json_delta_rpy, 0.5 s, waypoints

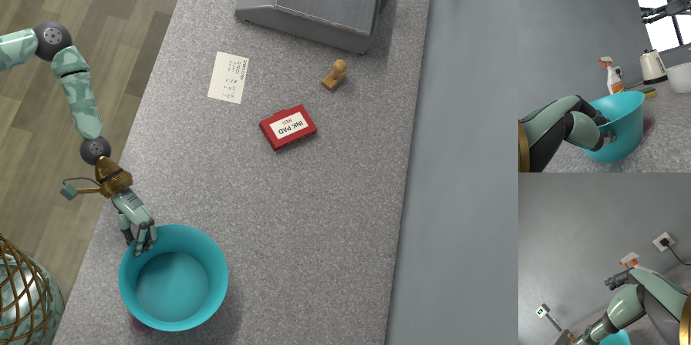R 363 -307 280, 41 91 5, 91 -42 7, 81, tips 13 -10 103, 18 89 104, 3 90 105. L 434 -64 64, 5 -64 -77, -77 46 -44, 0, tips 12 -32 104, 19 -42 106, 2 -42 105. Camera 439 -411 1212, 19 40 -90, 98 -8 17

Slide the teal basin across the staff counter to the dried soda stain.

{"right": {"position": {"x": 0.0, "y": -0.1, "z": 0.0}, "rotation": {"roll": 0.0, "pitch": -0.1, "yaw": 0.0}}, "left": {"position": {"x": 4.7, "y": 7.1, "z": 0.4}, "rotation": {"roll": 0.0, "pitch": -0.1, "yaw": 0.0}, "thumb": {"thumb_x": 2.6, "thumb_y": -19.2, "thumb_z": -8.1}, "index": {"index_x": -3.0, "index_y": 15.0, "index_z": -7.0}, "middle": {"middle_x": 2.0, "middle_y": 8.0, "middle_z": -5.0}}}
